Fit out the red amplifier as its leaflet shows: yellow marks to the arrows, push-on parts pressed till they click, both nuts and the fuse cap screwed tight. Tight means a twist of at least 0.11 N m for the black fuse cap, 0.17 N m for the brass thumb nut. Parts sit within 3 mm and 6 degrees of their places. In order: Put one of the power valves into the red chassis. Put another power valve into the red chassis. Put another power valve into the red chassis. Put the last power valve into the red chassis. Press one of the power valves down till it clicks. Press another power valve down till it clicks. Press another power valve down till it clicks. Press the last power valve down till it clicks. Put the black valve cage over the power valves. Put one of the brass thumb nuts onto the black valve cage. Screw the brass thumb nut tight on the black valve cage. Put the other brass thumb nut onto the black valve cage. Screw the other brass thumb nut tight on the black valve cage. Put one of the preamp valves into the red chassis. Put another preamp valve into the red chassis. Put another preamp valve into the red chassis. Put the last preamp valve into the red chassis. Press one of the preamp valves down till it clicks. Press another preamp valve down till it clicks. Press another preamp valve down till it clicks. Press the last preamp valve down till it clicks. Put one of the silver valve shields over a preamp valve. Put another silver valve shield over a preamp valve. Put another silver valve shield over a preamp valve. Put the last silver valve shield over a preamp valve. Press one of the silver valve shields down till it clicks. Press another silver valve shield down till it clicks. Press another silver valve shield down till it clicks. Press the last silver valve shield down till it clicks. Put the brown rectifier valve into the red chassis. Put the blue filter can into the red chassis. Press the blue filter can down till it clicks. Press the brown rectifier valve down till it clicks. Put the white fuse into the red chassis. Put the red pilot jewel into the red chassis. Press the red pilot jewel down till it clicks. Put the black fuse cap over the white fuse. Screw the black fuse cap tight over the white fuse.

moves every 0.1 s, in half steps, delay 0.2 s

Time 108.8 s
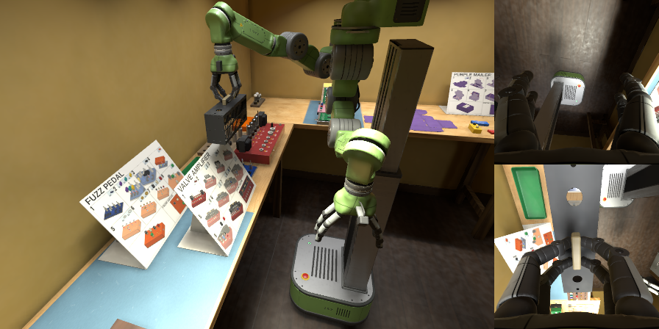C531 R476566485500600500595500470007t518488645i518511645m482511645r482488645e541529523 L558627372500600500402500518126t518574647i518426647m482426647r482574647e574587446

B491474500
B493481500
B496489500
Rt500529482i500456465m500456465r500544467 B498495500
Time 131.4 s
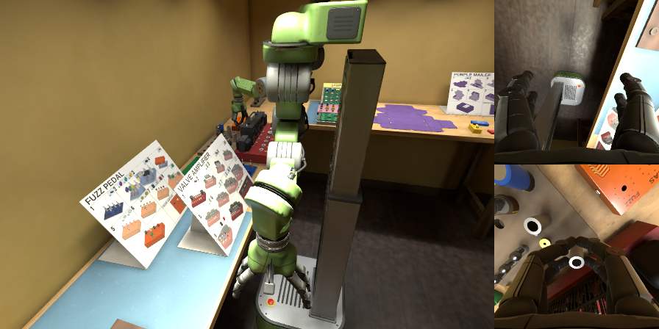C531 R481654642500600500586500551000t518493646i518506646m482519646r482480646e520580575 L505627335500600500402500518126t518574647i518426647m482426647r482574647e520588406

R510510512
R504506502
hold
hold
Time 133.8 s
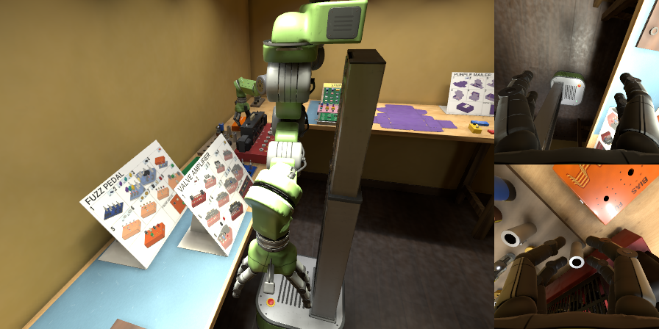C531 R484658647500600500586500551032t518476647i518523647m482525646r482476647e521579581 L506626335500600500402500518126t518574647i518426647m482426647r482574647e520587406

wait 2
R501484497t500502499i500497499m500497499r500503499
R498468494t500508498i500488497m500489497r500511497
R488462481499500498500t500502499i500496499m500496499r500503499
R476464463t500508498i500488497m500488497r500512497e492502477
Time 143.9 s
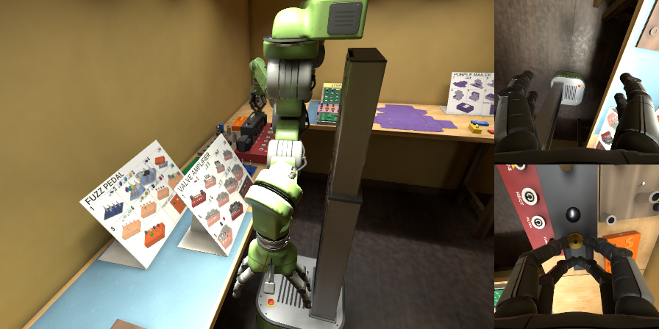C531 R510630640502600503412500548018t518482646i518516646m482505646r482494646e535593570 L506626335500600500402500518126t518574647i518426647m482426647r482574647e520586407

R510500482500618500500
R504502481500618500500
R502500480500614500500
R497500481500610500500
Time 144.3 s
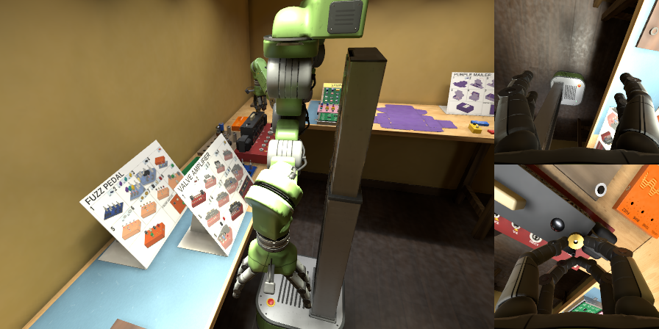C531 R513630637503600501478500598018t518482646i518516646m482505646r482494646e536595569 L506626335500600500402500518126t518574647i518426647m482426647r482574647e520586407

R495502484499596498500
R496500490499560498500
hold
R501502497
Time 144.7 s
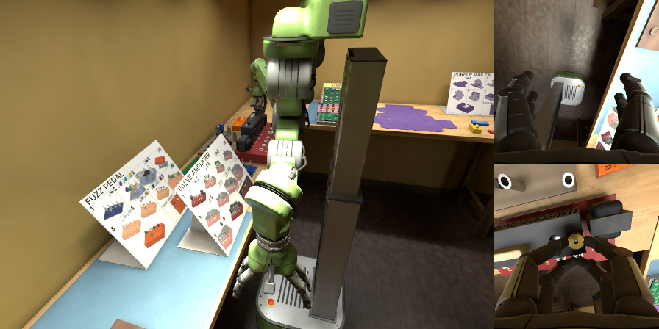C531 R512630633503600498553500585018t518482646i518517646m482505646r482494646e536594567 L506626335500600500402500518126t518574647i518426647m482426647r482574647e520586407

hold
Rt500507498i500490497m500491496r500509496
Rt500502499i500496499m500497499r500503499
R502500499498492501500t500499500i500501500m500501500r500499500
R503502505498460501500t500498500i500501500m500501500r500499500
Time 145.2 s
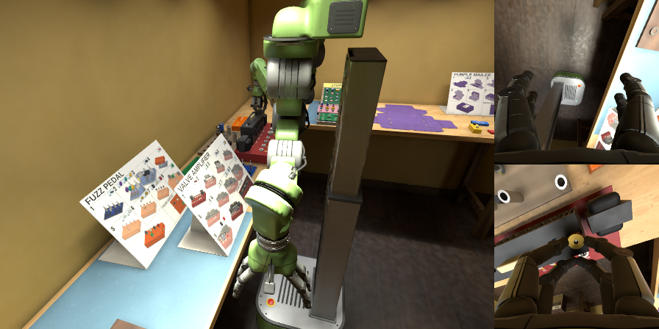C531 R512630633503600498561500579019t518482646i518517647m482506646r482494646e536593566 L506626335500600500402500518126t518574647i518426647m482426647r482574647e520586407

R505502511500424500500t500498500i500501500m500502500r500498500
R504500514501398502500t500497500i500502500m500502500r500498500
R503498517501388502500t500494500i500505500m500507500r500493500
R501498516500384500500t500493500i500508499m500515500r500485500
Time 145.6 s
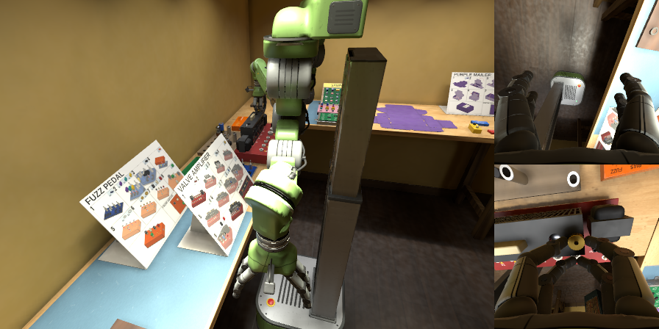C531 R513631634503600498537501593023t518481646i518519647m482507646r482492646e536593567 L506626335500600500402500518126t518574647i518426647m482426647r482574647e520586407

R496496517500384500500t500496500i500505499m500514500r500486500
R492498514501384502500t500499500i500501500m500511500
R491498513501384502500t500502500r500495500
R489498509503384501500
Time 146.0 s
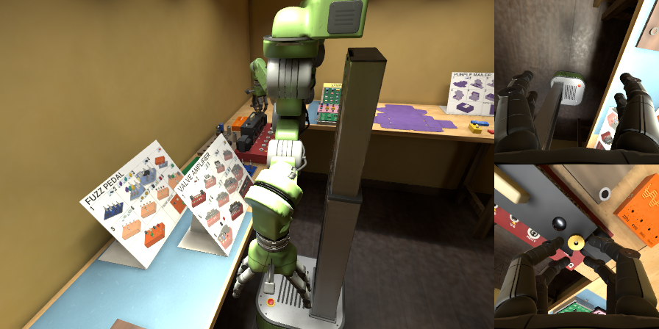C531 R512630637503600501457501590036t518474646i518525646m482519646r482481646e536590568 L506626335500600500402500518126t518574647i518426647m482426647r482574647e520586407

R485498507503384501500
R484500501500384500500
R483498499500384500500
R483498496500384500500
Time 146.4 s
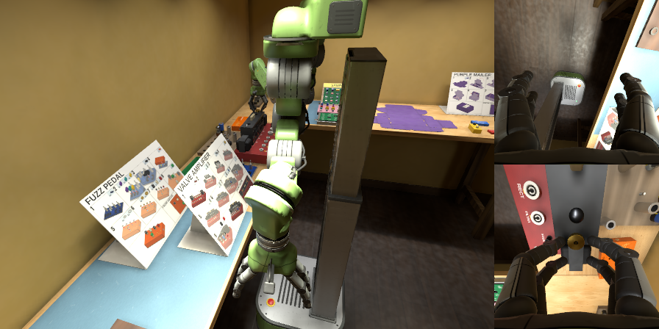C531 R510630640501600504404500527033t518476646i518524647m482524646r482476646e536587568 L506626335500600500402500518126t518574647i518426647m482426647r482574647e520586407

R486498492500386500500
R488498489500384500500
R490498485501384502500
R492498484501384502500
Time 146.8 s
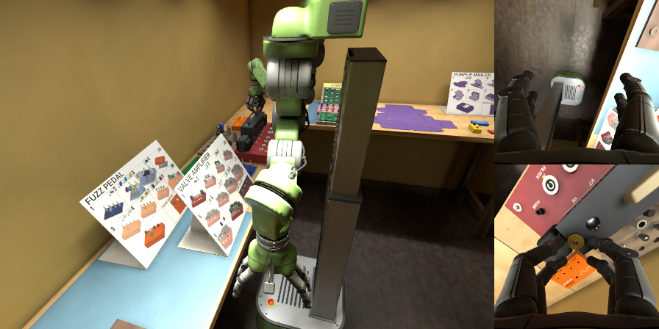C531 R505630639498600502422500438032t518476646i518524647m482524646r482476646e535584568 L505626335500600500402500518126t518574647i518426647m482426647r482574647e520586407

R495498482500384500500
R500498481500384500500
R504500481500384500500
R507498481500384500500
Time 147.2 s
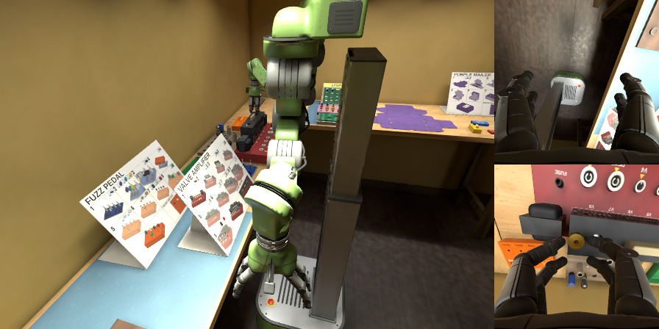C531 R504630636496600500495500400032t518476646i518524647m482524646r482476646e535580566 L506626335500600500402500518126t518574647i518426647m482426647r482574647e520586407

R508498483500384500500
R513498487501384502500
R517500489500384500500
R519498493500384500500
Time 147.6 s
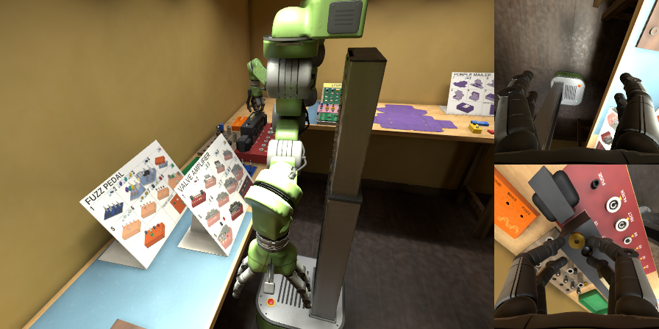C531 R505630632498600497571500430032t518476646i518524647m482524646r482476646e536577564 L506626335500600500402500518126t518574647i518426647m482426647r482574647e520586407

R518498495500384500500e504496495
R521500499500384500500e505506497
R520500502500386500500e504504500
R516498506500390500500e504498502
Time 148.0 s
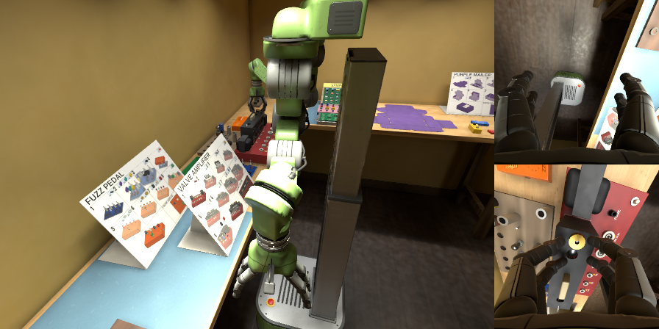C531 R508630631500600496600500506032t518476646i518524647m482524646r482476646e537574562 L506627335500600500402500518126t518574647i518426647m482426647r482574647e520587407

R514500508500404500500e502498503
R510498505500440500500e501500502
hold
hold
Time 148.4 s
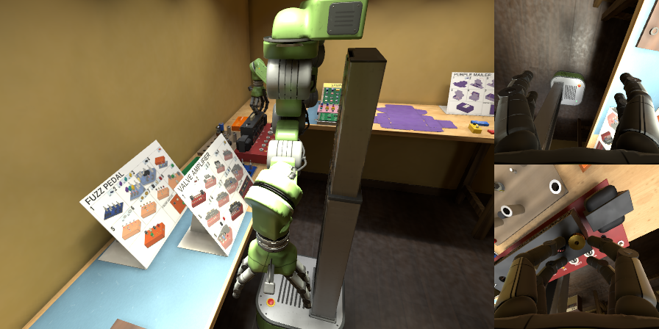C531 R512630632502600497570500572032t518476646i518524647m482524646r482476646e538574562 L506626335500600500402500518126t518574647i518426647m482426647r482574647e520587407

R500500500500500500500
hold
hold
Rt500502500i500497500m500498500r500502500
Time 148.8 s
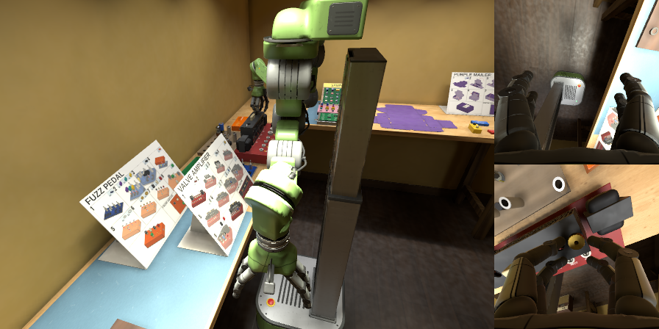C531 R512630632503600497567500575032t518476646i518524647m482524646r482476646e538574562 L506626335500600500402500518126t518574647i518426647m482426647r482574647e520587407

R501498497500502500500t500504500i500495500m500495500r500504500
Rt500504500i500495500r500504500
R501498497500508500500t500504500i500494500m500495500r500504500
R497500495500540500500t500504500m500496500r500504500
R493500493500576500500t500508497i500486495m500488496r500512496
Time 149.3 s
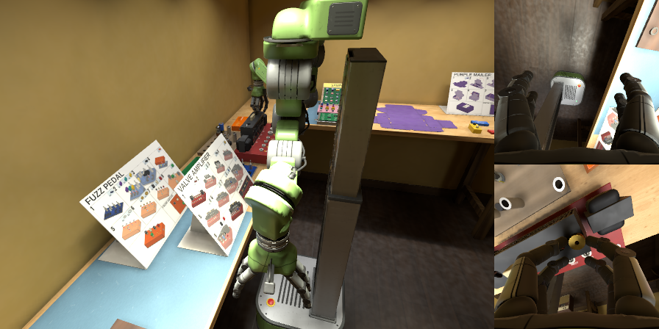C531 R512630632503600497568500574025t518480646i518520647m482520646r482480646e537574562 L506626335500600500402500518126t518574647i518426647m482426647r482574647e520587407

R487500491500600500500t500519491i500470484m500472486r500528486
R484500494500610500500t500528485i500459474m500463477r500537477
R483498496501614502500t500524487i500463478m500475484r500525484
R483496499501616502500t500524488i500464480m500479488r500521488
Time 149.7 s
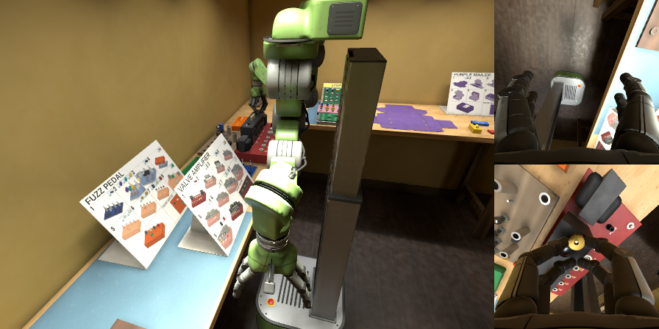C531 R509631631501600496597500526018t518483645i518517646m482505641r482494641e537577562 L506626335500600500402500518126t518574647i518426647m482426647r482574647e520587407

R483496503500618500500t500523490i500465482m500480490r500520490
R484496508500618500500t500522490i500466482m500481490r500519490
R488496510500616500500i500467483m500482490r500518490
R491498513500616500500t500519492i500469485m500484492r500516492
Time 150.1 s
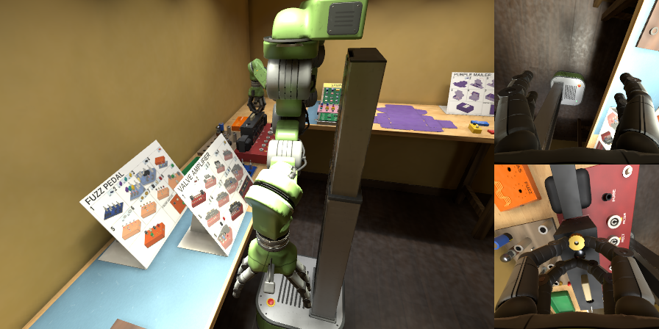C531 R506631632498600497583500445017t518484645i518517646m482505641r482495641e536582563 L506626335500600500402500518126t518574647i518426647m482426647r482574647e520587407

R492498514500616500500t500516493i500473488m500488494r500512494
R496498517500616500500t500514494i500476489m500490495r500510495
R501498516500616500500t500513495i500478491m500492496r500508497
R503498517500616500500t500512496i500480492m500494497r500506498
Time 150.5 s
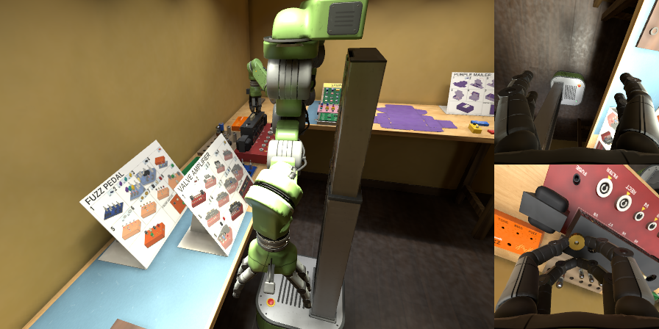C531 R504631635497600499524500403018t518484646i518517646m482505642r482494642e535587566 L506626335500600500402500518126t518574647i518426647m482426647r482574647e520587407

R507498515500616500500t500511496i500481493m500495498r500505498
R511498514502616499500t500510496i500483493m500496498r500504498
R514498510500618500500t500509496i500485494m500498499r500502499
R517498508500618500500t500508497i500487496m500499500r500501500
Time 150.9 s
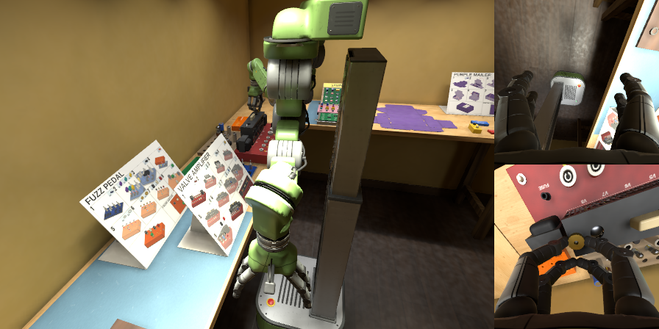C531 R505631638497600502436500423019t518483646i518517646m482506642r482494642e534590569 L506626335500600500402500518126t518574647i518426647m482426647r482574647e520587407

R518498505500616500500i500488496m500501500r500500501
R520498502500616500500t500511496i500486495m500497499r500503499e501506502
R519498497500616500500e503500498
R519498493500616500500t500510497m500497499r500502499
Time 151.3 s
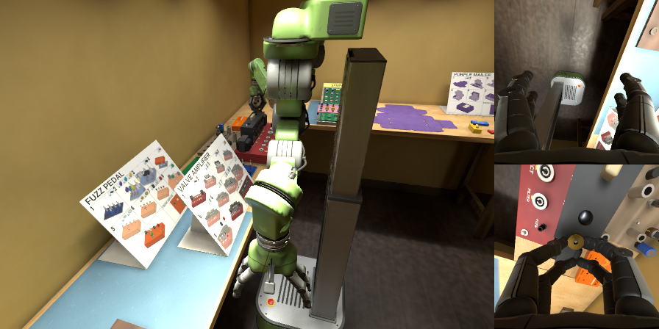C531 R508631640500600503400500498019t519482646i518517646m482507643r482493643e534594570 L506626335500600500402500518126t518574647i518426647m482426647r482574647e520587407

R517498489500616500500t500509497i500487495m500499499r500501499
R515500486500616500500i500488496
R511500484500616500500t500507497i500489496m500501500r500499500
R508498483498616501500i500490497m500501501
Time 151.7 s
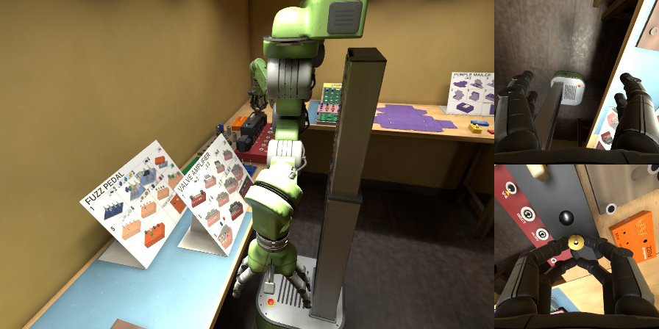C531 R512631639502600503432500573019t518482646i518517647m482507643r482493643e535595570 L505626335500600500402500518126t518574647i518426647m482426647r482574647e520587407

R504498481498616501500t500508497i500489496
R502500480500614500500t500511496i500485494m500496498r500504498
R497498481500610500500t500512495i500483493m500493497r500506497
R495498484500598500500t500512496
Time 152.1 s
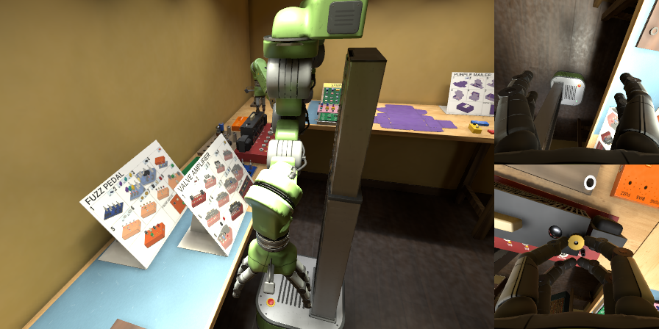C531 R513631636503600500499500600020t518482646i518517647m482508643r482492643e536595568 L506626335500600500402500518126t518574647i518426647m482426647r482574647e520587407

R496498490500560500500t500511496m500496498r500504499
R500498496
Rt500510496i500484494m500497499r500503499
Rt500509497i500485495m500498499r500502499
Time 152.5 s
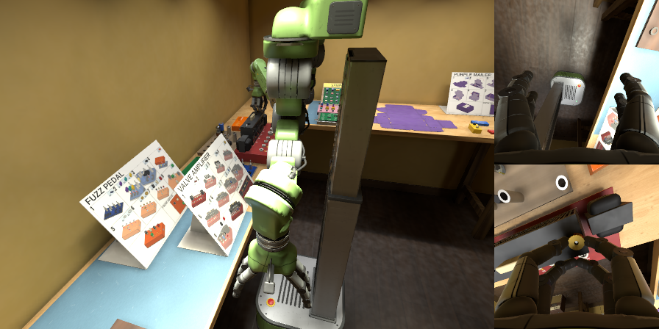C531 R512631633503600498561500579019t518483646i518517647m482506642r482493642e536594566 L506626335500600500402500518126t518574647i518426647m482426647r482574647e520587407

Rt500507498i500489497m500499500r500501500
Rt500502499i500496499m500499500
R502498499500492500500t500499500i500501500m500500499r500499500
R505500504500460500500t500499500m500501500
R506500510500424500500t500498500i500501500m500502500r500498500
R506498513500400500500t500498500i500502500m500503500r500497500
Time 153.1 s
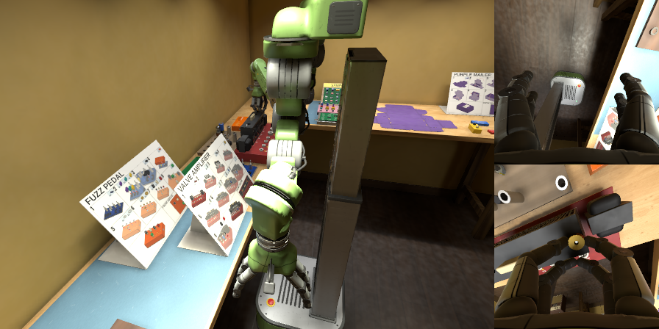C531 R512631633503600498561500579020t518482646i518518647m482507643r482493643e536594566 L506626335500600500402500518126t518574647i518426647m482426647r482574647e520586407

R505498516500388500500t500495500i500505500m500508501r500492501
R501498516500384500500i500505499m500512502r500489502
R496498517500384500500i500503499m500512503r500489503
R492498514500384500500m500509502r500491502
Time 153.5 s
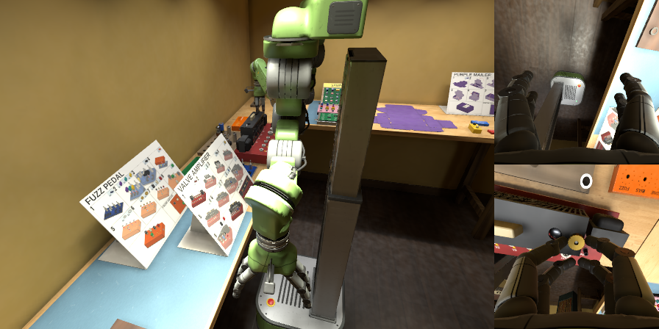C531 R513631636504600500497500600026t518479646i518521647m482510643r482489643e536592567 L506626335500600500402500518126t518574647i518426647m482426647r482574647e520586407

R491498513501384502500m500505502r500494502
R488498510501384502500m500503501
R485500507500384500500
R483498503500384500500
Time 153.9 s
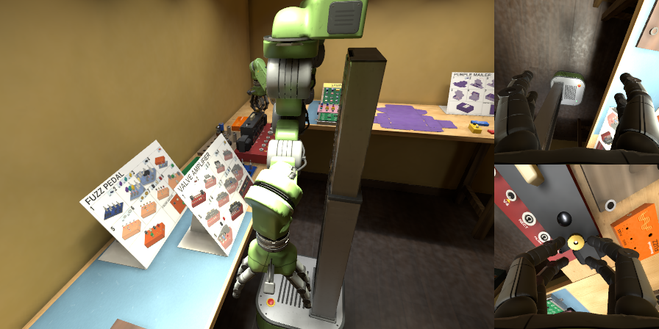C531 R512631639503600502431500572032t518476646i518524646m482521645r482479646e536589568 L506626335500600500402500518126t518574647i518426647m482426647r482574647e520586407

R483498499500384500500
R484498494501384502500
R485498491501384502500
R488498489500384500500
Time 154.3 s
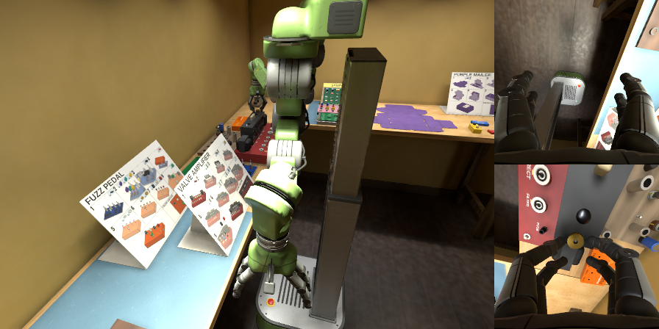C531 R508630640500600503400500496032t518476646i518524646m482523646r482477647e535585569 L506626335500600500402500518126t518574647i518426647m482426647r482574647e520586407

R491498486502384499500
R494498483501384502500
R495498482500384500500
R498498482500384500500
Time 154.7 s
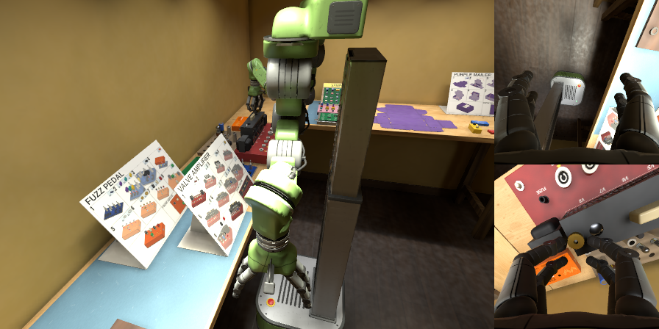C531 R505630638497600502436500423032t518476646i518524646m482523646r482477647e535582567 L506626335500600500402500518126t518574647i518426647m482426647r482574647e520587407

R503500482500384500500
R507498481500384500500
R510498482500384500500
R515498486500382500500
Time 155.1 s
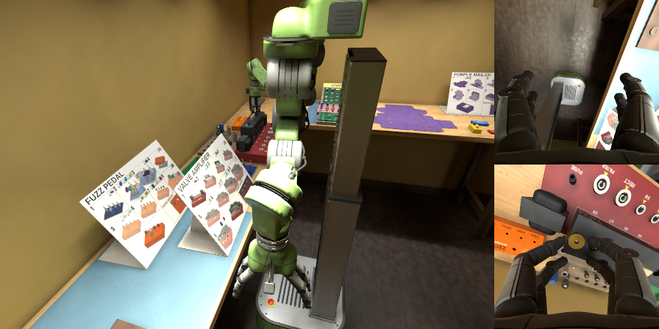C531 R504630634497600499526500403032t518476646i518524646m482523646r482477647e535579565 L505626335500600500402500518126t518574647i518426647m482426647r482574647e520587407

R517500489500384500500
R519498493500384500500e506490494
R518498495500384500500e505498497
R519498500500384500500e504502500
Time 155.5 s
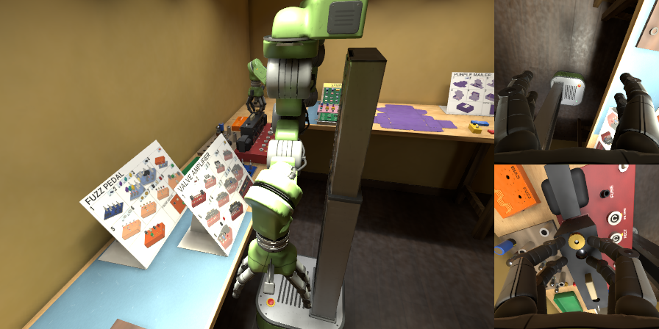C531 R506630632498600497584500446032t518476646i518524646m482523646r482477647e536575563 L506626335500600500402500518126t518574647i518426647m482426647r482574647e520587407

R518500503500386500500e504494500 Le500502500
R518500505500390500500e504500502
R516498506500404500500
R510498505500440500500
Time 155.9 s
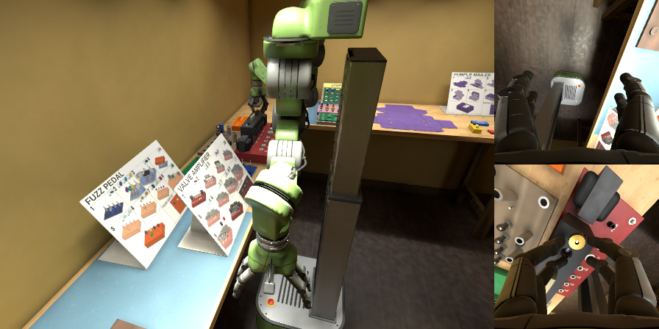C531 R510630631501600497593500537032t518476646i518524646m482523646r482477647e537574562 L506627335500600500402500518126t518574647i518426647m482426647r482574647e520587407

hold
hold
hold
R501500497t500504500i500496500m500496500r500505500
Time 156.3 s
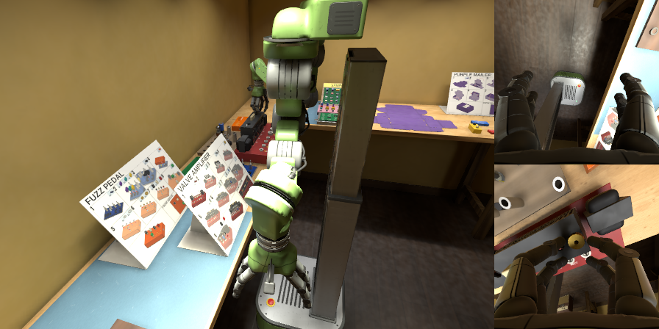C531 R512630632503600498567500575032t518476646i518524646m482523646r482477647e538574562 L506626335500600500402500518126t518574647i518426647m482426647r482574647e520587407

R501502497
R502500499500502500500t500504500i500496500m500496500r500505500
R500500500500508500500t500504500i500496500m500496500r500504500
R495500496500540500500t500501500i500499500m500499500r500502500
R490498492500576500500t500511496i500484494m500484494r500517493
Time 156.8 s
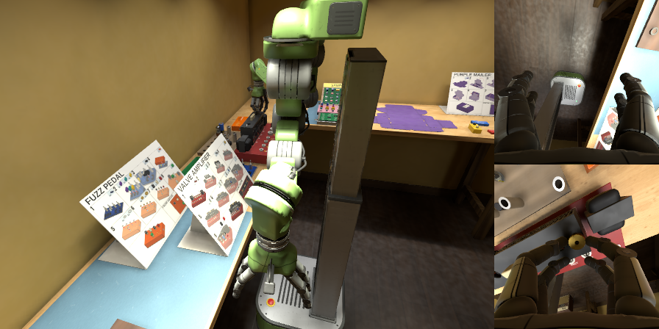C531 R512631632503600498567500574025t518480646i518521646m482520646r482481647e538574562 L506626335500600500402500518126t518574647i518426647m482426647r482574647e520587407

R487498491500600500500t500524488i500465482m500467482r500534481
R486500492500610500500t500532481i500455470m500457471r500542470
R483498496500616500500t500528485i500460475m500472481r500528481
R483498499501618502500t500526487i500463478m500475485r500524485
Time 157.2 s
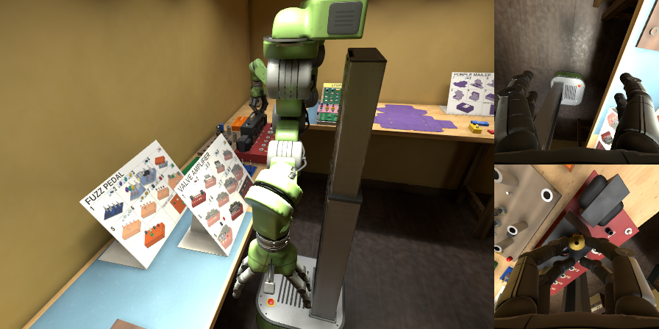C531 R510631631502600497589500545019t518483646i518518646m482512644r482490644e537577562 L506626335500600500402500518126t518574647i518426647m482426647r482574647e520587407

R483498503501616502500t500523489i500465482m500478488r500522488
R485498507500616500500t500522490i500467483m500480489r500520489
R488498510500616500500t500520491i500469485m500481490r500518490
R490498514500616500500t500519492i500471486m500483491r500516491
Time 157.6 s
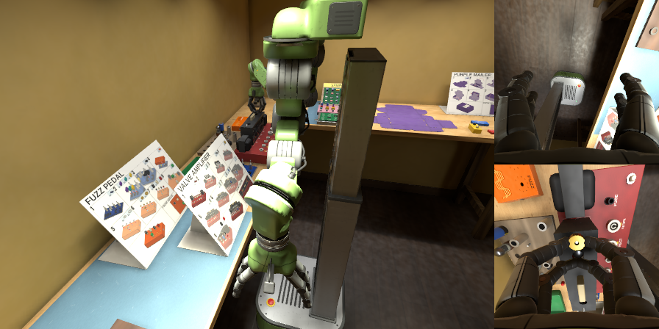C531 R506631632498600497589500454017t518484645i518517645m482506641r482496641e536582563 L506626335500600500402500518126t518574647i518426647m482426647r482574647e520587407

R492498514500616500500t501517493i500474488m500486493r500514493
R496498517500616500500t501515494i500476490m500488494r500511495
R501498516500616500500t500514495i500479491m500490496r500509496
R505498516500616500500t500512496i500481493m500492497r500507497
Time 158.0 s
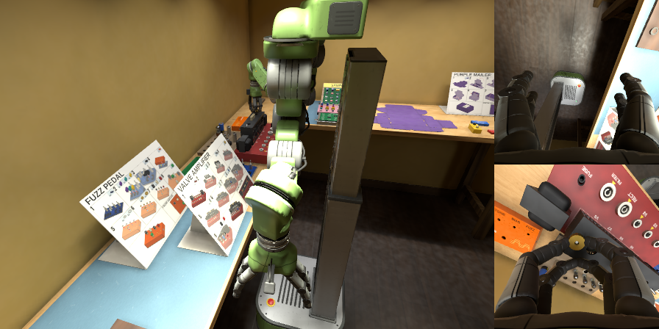C531 R504631635497600499525500403017t518484646i518517646m482506642r482496642e535586566 L506626335500600500402500518126t518574647i518426647m482426647r482574647e520587407

R507498515500618500500t500511496i500483494m500494498r500506498
R511498514500618500500t500509497i500486495m500496499r500503499
R514500510500618500500t500507497i500490496m500499499r500500501
R517500508500616500500t500505498i500493498m500502501r500497501
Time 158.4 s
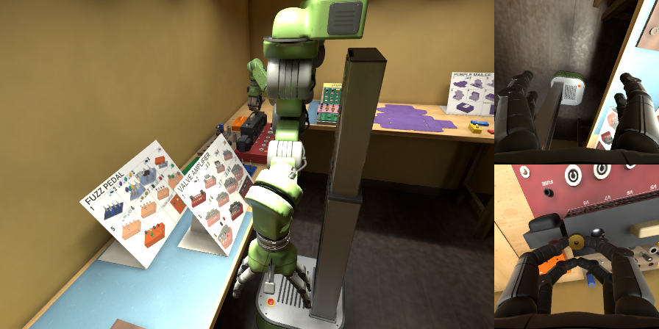C531 R504631638497600501453500412018t518483646i518517646m482507643r482495642e534590569 L506626335500600500402500518126t518574647i518426647m482426647r482574647e520587407

R518500505500616500500t500504498i500495498m500504501r500496501
R520500502500616500500t500503499i500496499m500504501r500495501
R519500497500616500500t500505499i500495499m500502501r500498501e504506500
R517500494500616500500t500508498i500490497m500496499r500504499
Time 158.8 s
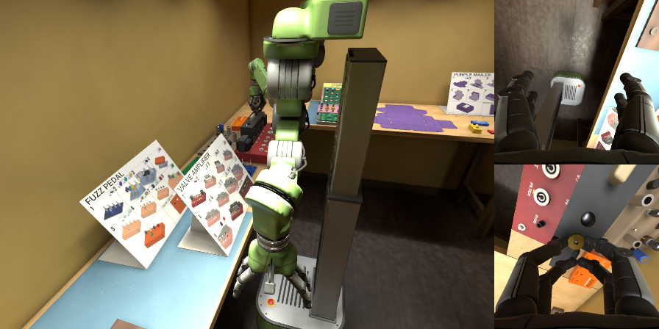C531 R508631640499600503401500487019t518482646i518517646m482509644r482493644e534593570 L506626335500600500402500518126t518574647i518426647m482426647r482574647e520587407

R517500489500616500500t500513495i500484493m500489495r500511495
R515500486500616500500i500484494m500490496
R511500484500616500500t500509497i500488496m500497499r500503499
R508498483499618498500t500506498i500491497m500501501r500499501
